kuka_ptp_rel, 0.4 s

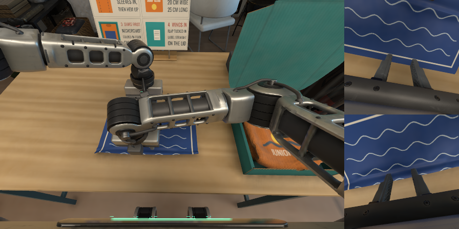R joints 62 -1 -92 101 -126 96 102, 303 88 847, 15 -1 -99, -2 -100 0, 41. L joints 85 23 -107 85 95 -76 -120, 433 88 848, -17 0 -99, 2 100 0, 41. Torso joints 427. Base. Head 0 55. Camera 112 0 1289, 57 0 -82, 0 -100 0

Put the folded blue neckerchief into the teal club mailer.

R: PTP_REL {A1 -0.40, A2 -0.06, A3 -0.52, A4 -0.65, A5 -0.50, A6 -0.69, A7 -0.21}
L: PTP_REL {A1 -0.69, A2 -0.36, A3 -0.16, A4 -0.68, A5 -0.40, A6 0.45, A7 -0.20}
